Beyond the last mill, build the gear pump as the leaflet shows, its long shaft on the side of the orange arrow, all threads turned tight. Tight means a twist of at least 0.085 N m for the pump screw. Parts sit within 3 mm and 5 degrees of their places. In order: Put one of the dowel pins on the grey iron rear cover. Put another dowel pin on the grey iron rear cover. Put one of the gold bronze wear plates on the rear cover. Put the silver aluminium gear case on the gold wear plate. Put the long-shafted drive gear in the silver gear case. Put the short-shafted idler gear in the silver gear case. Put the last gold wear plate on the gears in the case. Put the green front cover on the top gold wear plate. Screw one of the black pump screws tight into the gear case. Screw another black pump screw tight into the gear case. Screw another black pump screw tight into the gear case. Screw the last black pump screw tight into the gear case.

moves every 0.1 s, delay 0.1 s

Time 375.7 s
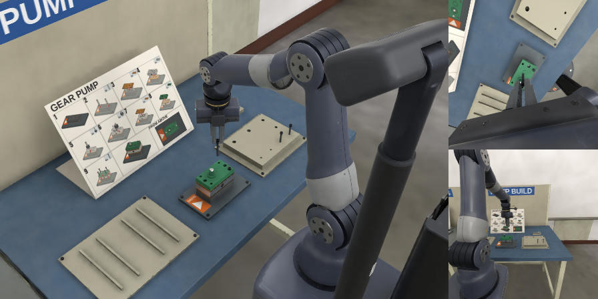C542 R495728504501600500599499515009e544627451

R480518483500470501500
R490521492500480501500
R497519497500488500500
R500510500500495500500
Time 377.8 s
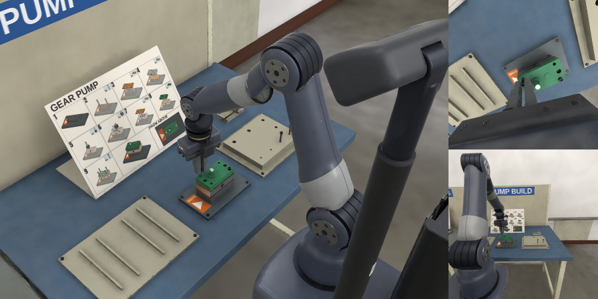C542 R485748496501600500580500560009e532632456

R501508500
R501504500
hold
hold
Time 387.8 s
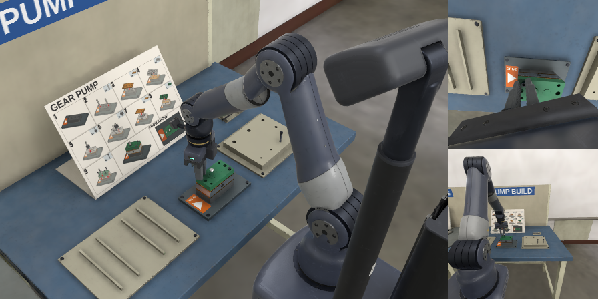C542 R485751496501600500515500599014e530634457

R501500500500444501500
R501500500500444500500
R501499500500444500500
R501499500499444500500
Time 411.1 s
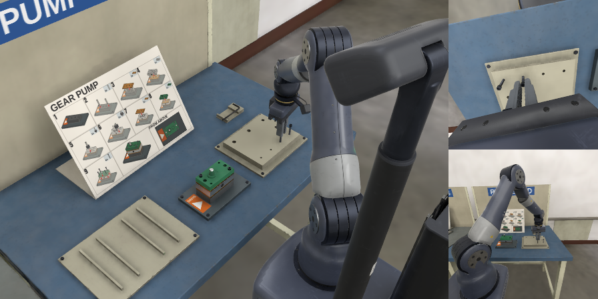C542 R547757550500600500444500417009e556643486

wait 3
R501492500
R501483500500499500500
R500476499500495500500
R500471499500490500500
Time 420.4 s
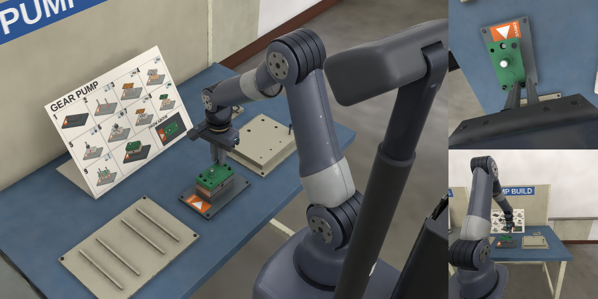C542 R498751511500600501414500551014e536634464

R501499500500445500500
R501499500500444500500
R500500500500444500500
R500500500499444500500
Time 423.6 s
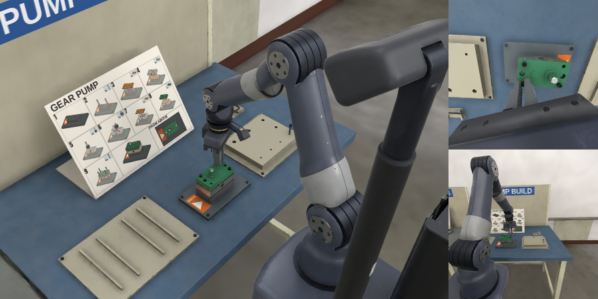C542 R498751511500600500444500417009e536634464

R500499500500555500500
R500499500501556500500
R500499500501555500500
R501499500501556500500
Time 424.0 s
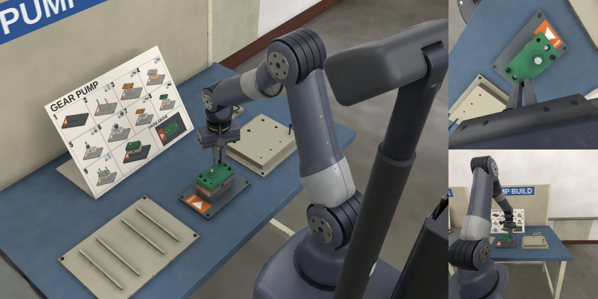C542 R498751511500600500401500485009e536634464

R501499500500556500500
R501499500500556500500
R501499500501556500500
R501499500501555500500
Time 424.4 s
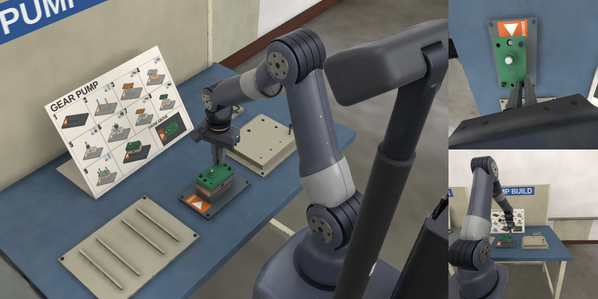C542 R498751511500600500417500556009e536634464

R501499500501555500500
R501499500500556500500
R501499500500557500500
R501499500501557500500
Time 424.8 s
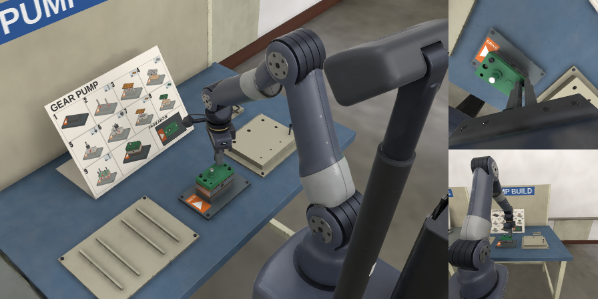C542 R498751511500600500485500599009e536634464

R501499499501556500500
R501499499500551500500
R501499499500532500500
R501499499500512500500
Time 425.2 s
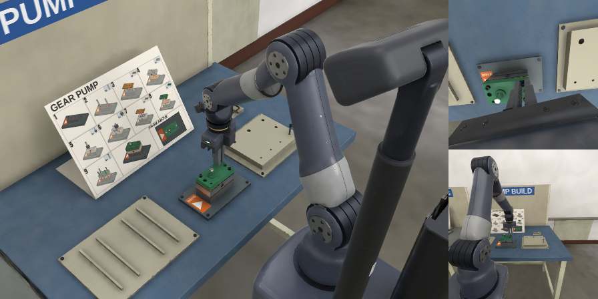C542 R498751511500600500558500581009e536634464

hold
hold
R501499499500476500510
R501499499500453500506
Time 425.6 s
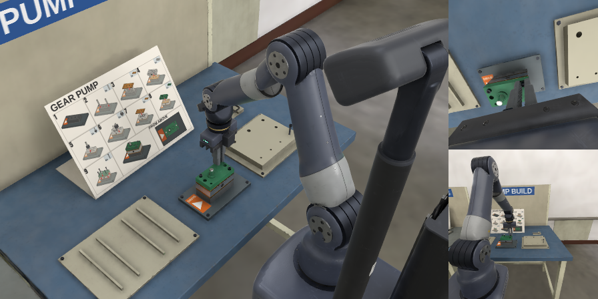C542 R498751511500600500559500581009e536634464

R501499500500445500500
R501499500500445500500
R500500500500444500500
R500500500500444500500
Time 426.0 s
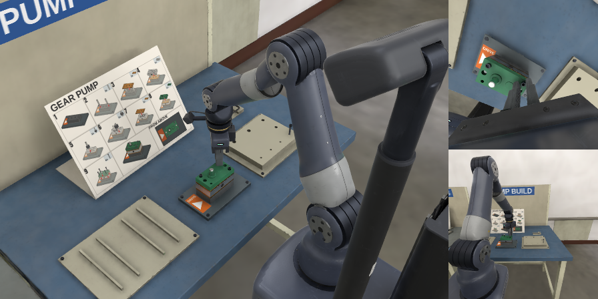C542 R498751511500600500471500596015e536634464

R501500500500444500500
R501499500499444500500
R501499500499445500500
R500500500500445500500
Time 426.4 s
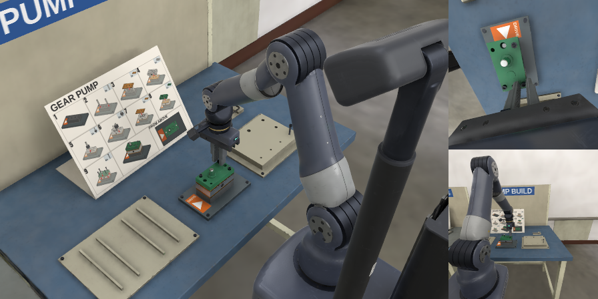C542 R498751511500600500414500551015e536634464

R501500500500444500500
R501499500500443500500
R501499500500444500500
R500499499499445500500
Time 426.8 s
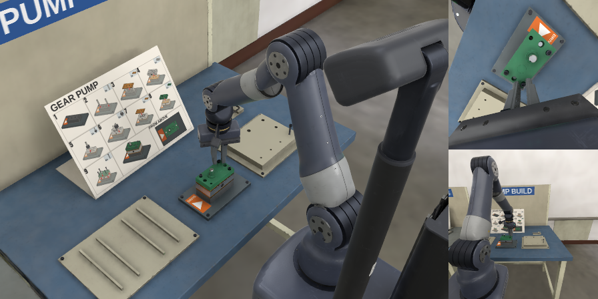C542 R498751511500600501408500461015e536634464

R500499499499445500500
R501500500500444500500
R501500500500444500500
R501499500500444500500
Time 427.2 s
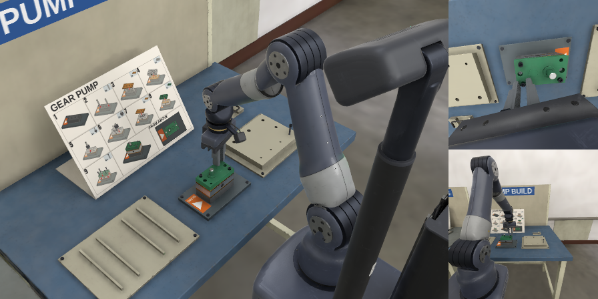C542 R498751511500600500467500405015e536634464

R500499500500445500500
R501500500499445500500
R501500499499445500500
R501499499500444501500
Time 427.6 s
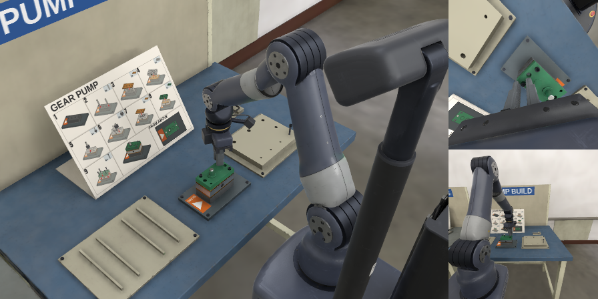C542 R498751511500600500548500412015e536634464

R500499499500444501500
R501500500500444500500
R501500500500444500500
R501499500500444500500
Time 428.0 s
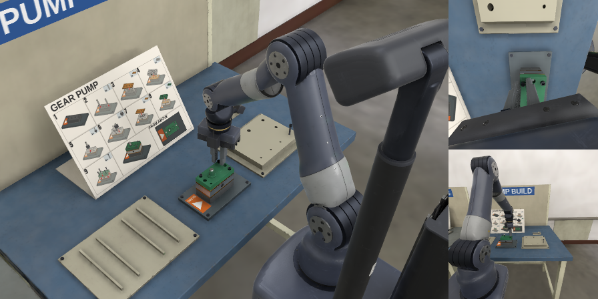C542 R498751511500600500594500467015e536634464

R500499500500445500500
R500500500500452500486
R501500500500491500500
R501499500500532500500
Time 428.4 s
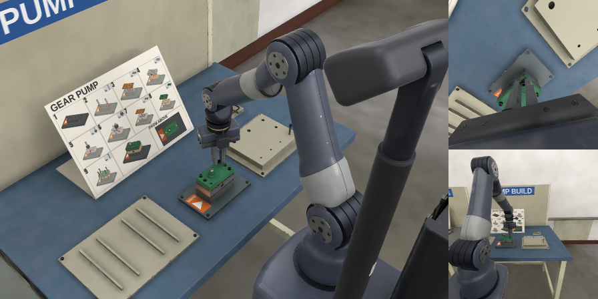C542 R498751511500600500595500531009e536634464

R501499499500552500500
R501499499500556500500
R501499499500556500500
R500499499501555500500
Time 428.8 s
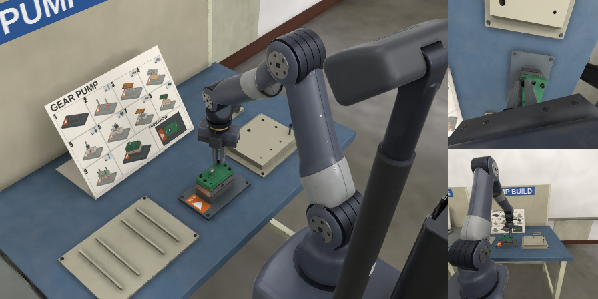C542 R498751511500600499592500462009e536634464

R500499500501555500500
R500499500500556500500
R500499500500556500500
R500499500500555500500
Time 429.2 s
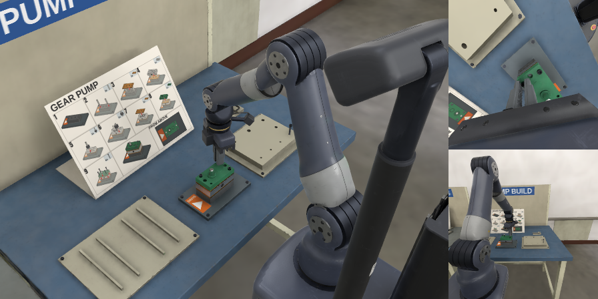C542 R498751511500600500534500406009e536634464

R500499500500556500500
R500499500501556500500
R501499500501556500500
R501499500501556501500
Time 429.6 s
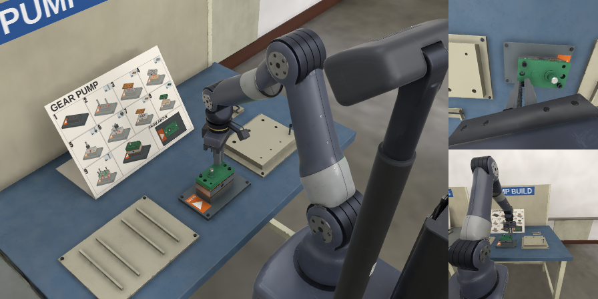C542 R498751511500600500444500417009e536634464

R501499500501556501500
R501499500500556500500
R501499500500555500500
R501499500500556500500
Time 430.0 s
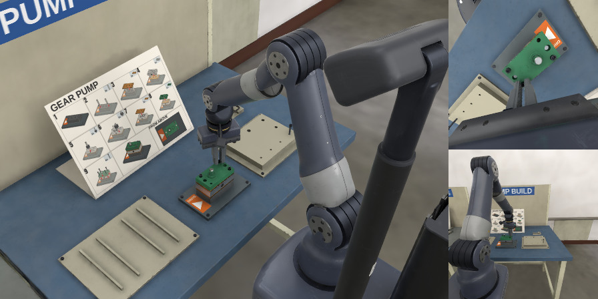C542 R498751511500600500403500475009e536634464

R501499500500556500500
R501499500500556500500
R501499500501555500500
R501499500501556500500
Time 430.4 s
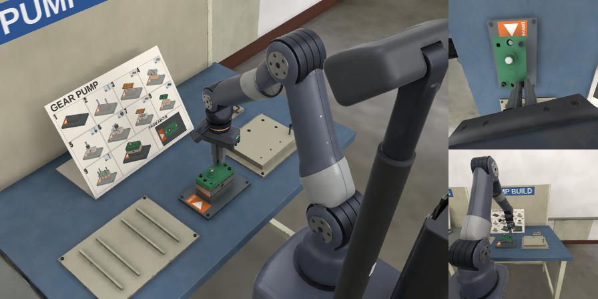C542 R498751511500600500423500564009e536634464

R501499500500556500500
R501499500500556500500
R501499500500555500500
R501499500500555499500
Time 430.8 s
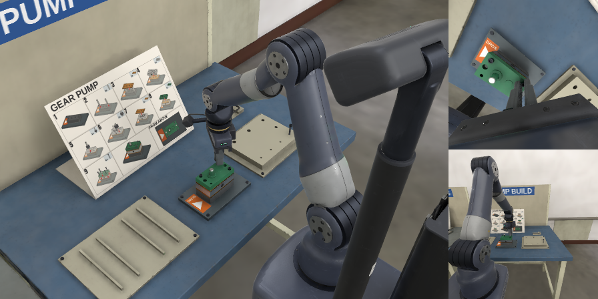C542 R498751511500600500485500599008e536634464

R501499499500556499500
R501499499501553500500
R501499499501534500500
hold
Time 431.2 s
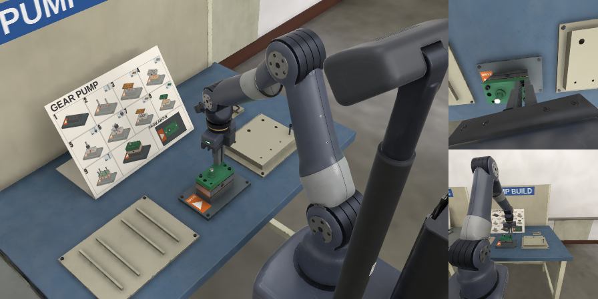C542 R498751511500600500561500580008e536634464

hold
hold
R501499500500477500510
R501499500500454500506
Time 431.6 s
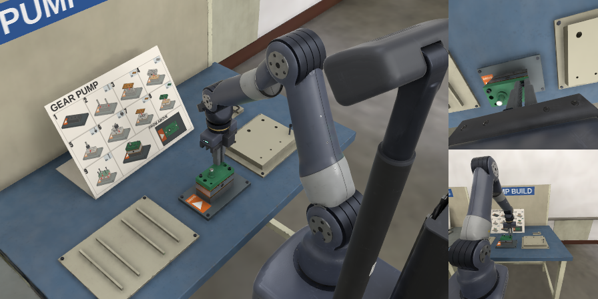C542 R498751511500600500551500586013e536634464

R501499500500445500500
R500500499500444500500
R500500499499444500500
R501499500499444500500
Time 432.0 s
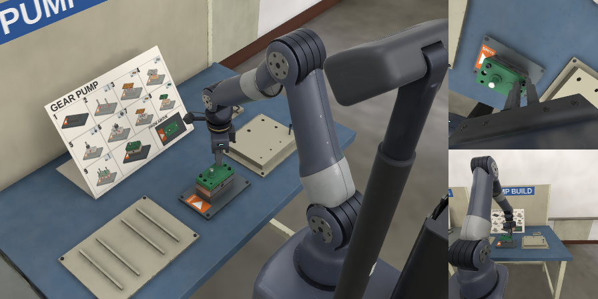C542 R498751510500600500481500598014e536634464

R501499501500444500500
R501500500500445500500
R500500499500444500500
R501500500500444500500
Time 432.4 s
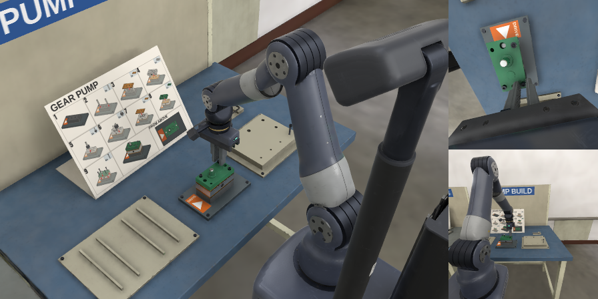C542 R498751511501600500414500552014e536634464

R501499500500444500500
R501499500499444500500
R500499500499444500500
R500500500500444500500
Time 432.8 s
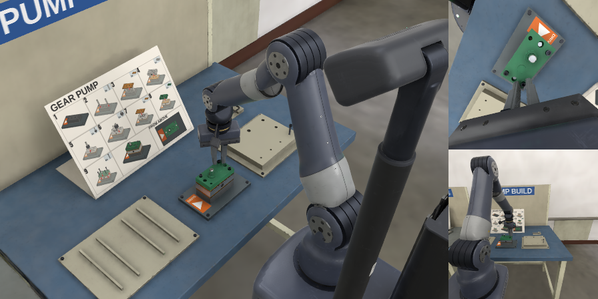C542 R498751511500600500408500461014e536634464

R501500499500444500500
R501499499500444500500
R501499500499444500500
R501499500499445500500
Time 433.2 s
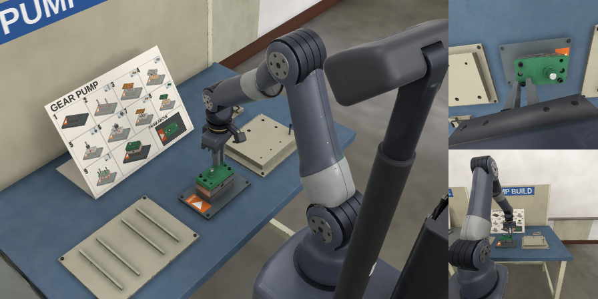C542 R498751511500600500467500406014e536634464

R500500500500445500500
R500500500500444501500
R501500499500444500500
R501499500500444500500
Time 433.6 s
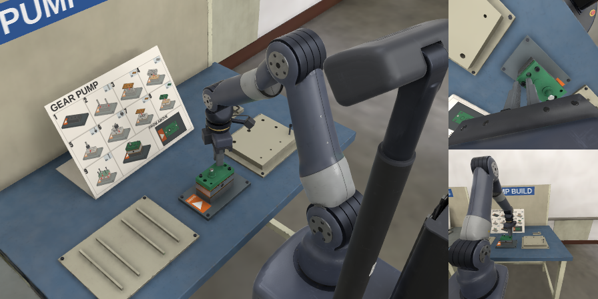C542 R498751511499600500538500408014e536634464

R500499500500445500500
R501499500500445500500
R501500499500444500500
R501500499499444500500
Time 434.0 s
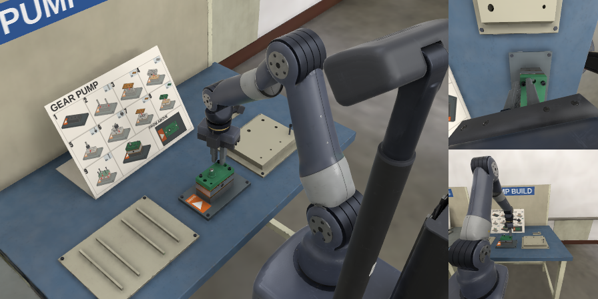C542 R498751511500600500597500476014e536634464

R501500500499444500500
R501499500500452500486
R501499500500490500500
R500499499500532500500
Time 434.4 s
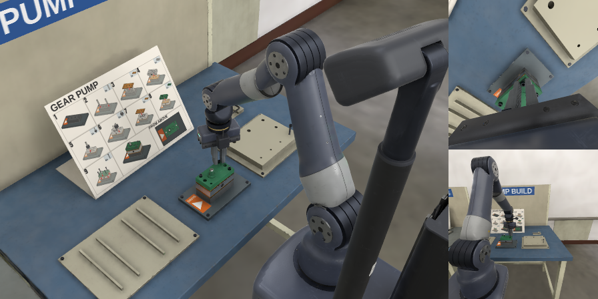C542 R498751511501600499595500531009e536634464

R500500500500552500500
R500500500501556500500
R501500500501556500500
R501500500500555500500
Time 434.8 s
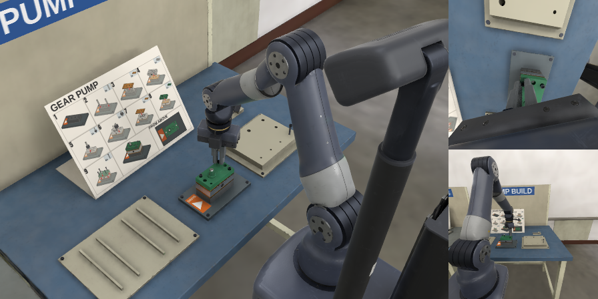C542 R498751511500600500593500462009e536634464

R501499500500556500500
R501499500501555500500
R501499500501556500500
R501499500500556500500
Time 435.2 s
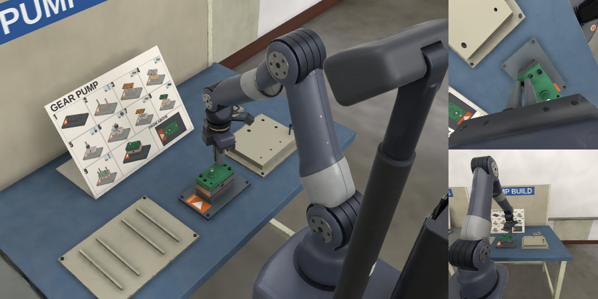C542 R498751511500600500535500406009e536634464

R501499500500556500500
R501499500500556500500
R501499500501556500500
R501499500501556500500
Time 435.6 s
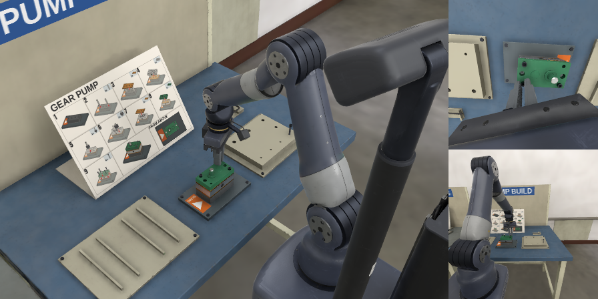C542 R498751511500600500453500412009e536634464

R501499500500556500500
R501499499500555500500
R501499499500556500500
R501499499500556500500
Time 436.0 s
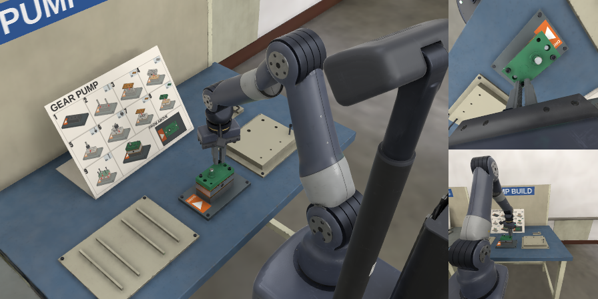C542 R498751511500600500401500485009e536634464

R501499499500556500500
R501499499500556500500
R501499499500556500500
R501499499500556500500
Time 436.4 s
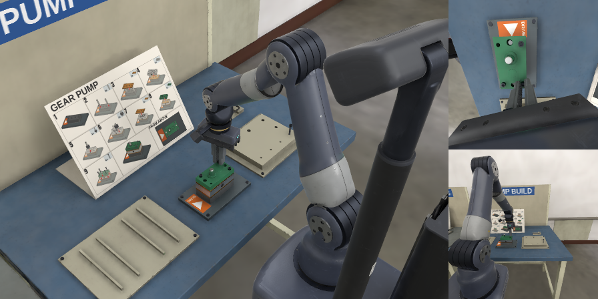C542 R498751511500600500423500564009e536634464

R501499499500556500500
R501499499500555499500
R501499499500556499500
R501499499500556500500
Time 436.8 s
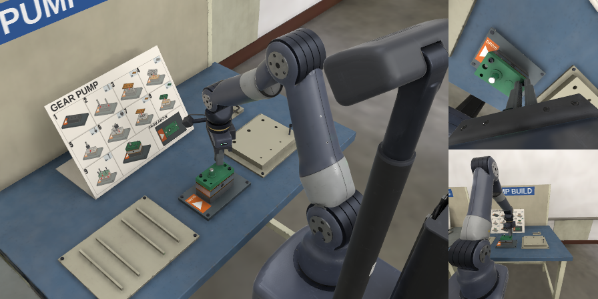C542 R498751511501600500485500599009e536634464

R500499500501556500500
R500499500501552500500
R500499500500532500500
R501499500500512500500
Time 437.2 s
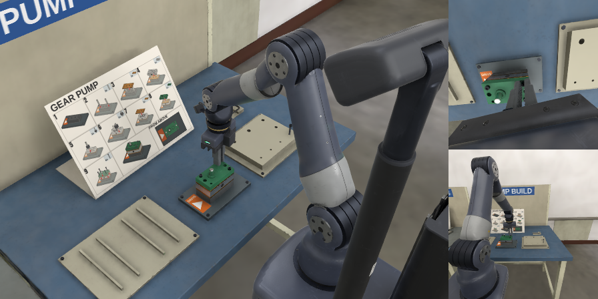C542 R498751511500600499560500580009e535634464

hold
hold
R501499500500477500510
R500499500500454500505
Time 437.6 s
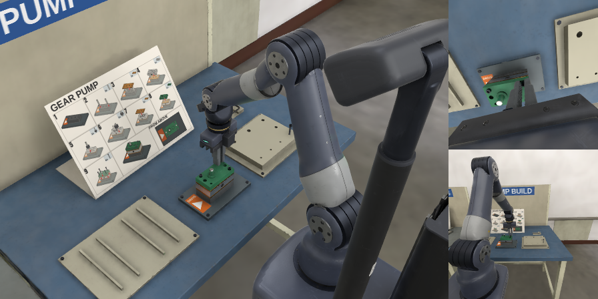C542 R498751511501600499550500586009e535634464

R500499500500445500500
R501500499500444500500
R501500499500444500500
R501499500499445501500
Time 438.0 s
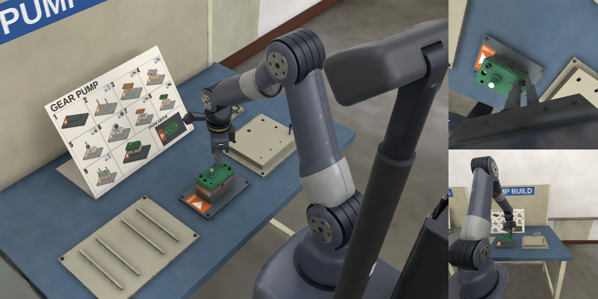C542 R498751511501600500470500596014e535634464

R501499500499445500500
R501500500500444500500
R500500500500444500500
R501499500500444500500
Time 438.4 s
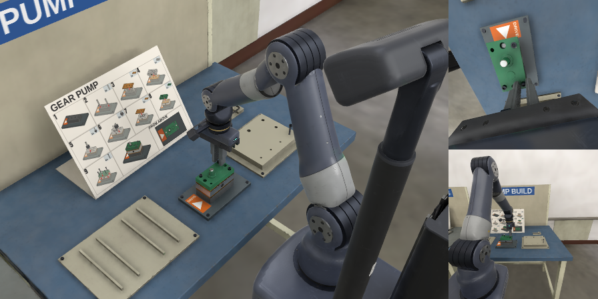C542 R498751511501600501414500551014e535634464

R501499500499445500500
R501500499499444500500
R500500500500444500500
R500499500500445501500
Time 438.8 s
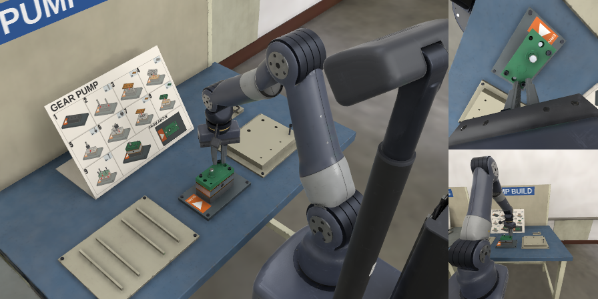C542 R498751511500600500404500471014e536634464

R501499500499444500500
R501500500500444500500
R500500499500444500500
R501499499500444500500
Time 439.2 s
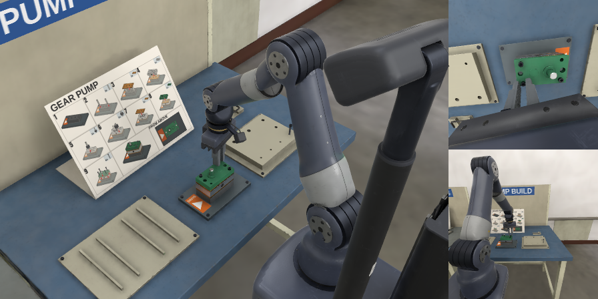C542 R498751511500600500457500410014e536634464

R501499500500445500500
R501499500499445500500
R500500500499444500500
R500500500500445500500
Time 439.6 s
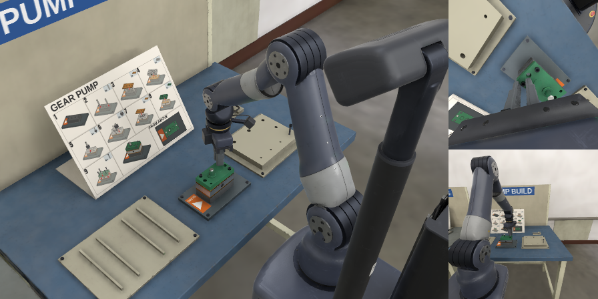C542 R498751511500600499547500412014e536634464

R501500499500444500500
R501499499500444500500
R501499500500444501500
R501499500500444501500
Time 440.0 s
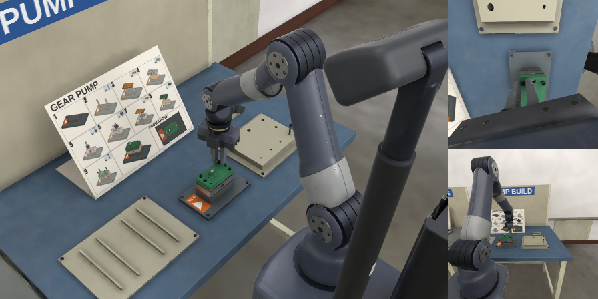C542 R498751511500600500597500477014e536634464

R501500500500445500500
R501500500500452500486
R500500500500488500500
R501499499500529500500
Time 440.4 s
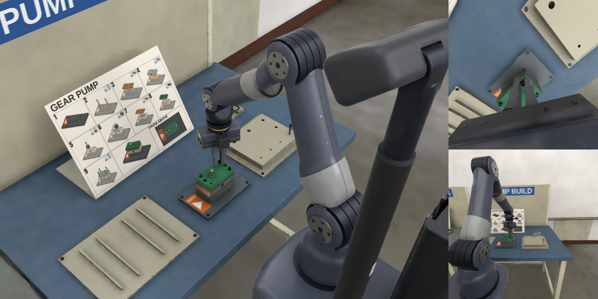C542 R498751511500600500595500532008e536634464

R501500499500547500500
R501500499500550500500
R501500499500551500500
R500500500500551500500
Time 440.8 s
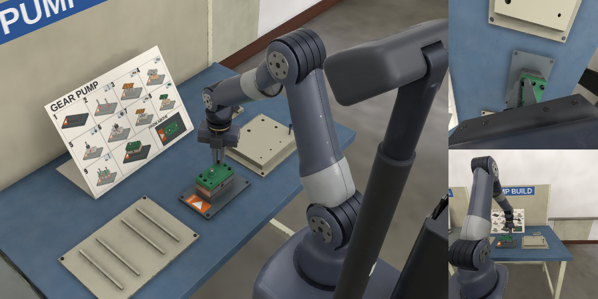C542 R498751511500600500595500470008e536634464

R500500500500551500500
R500500500500551500500
R501500500500551500500
R501499500500551500500
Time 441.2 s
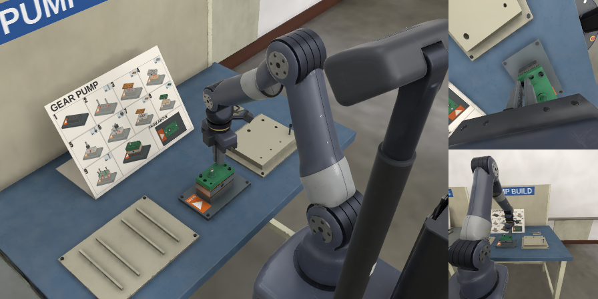C542 R498751511499600500547500412008e536634464

R501499500501551500500
R500499500501547499500
R500499500500530500500
hold
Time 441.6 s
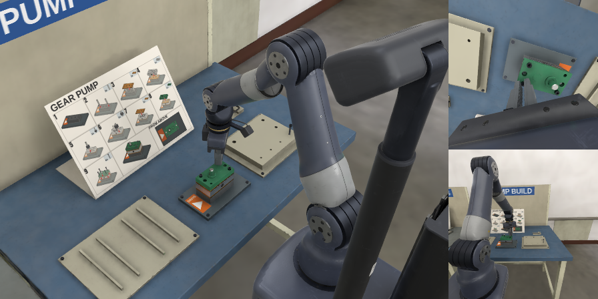C542 R498751511500600500477500403008e536634464

hold
R501499500500500500500
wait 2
R500499500500523500500
R500499500500546500500
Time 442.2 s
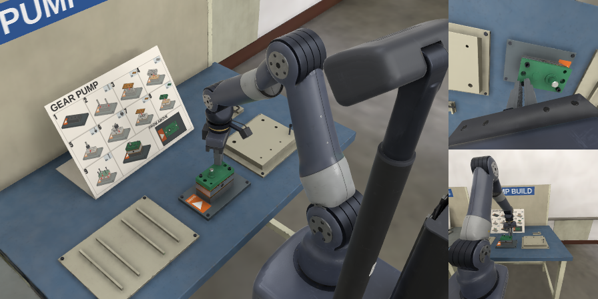C542 R498751511500600500462500407008e536634464

R501499500500554500500
R501499500501555500500
R501499500501555500500
R501499500500555500500
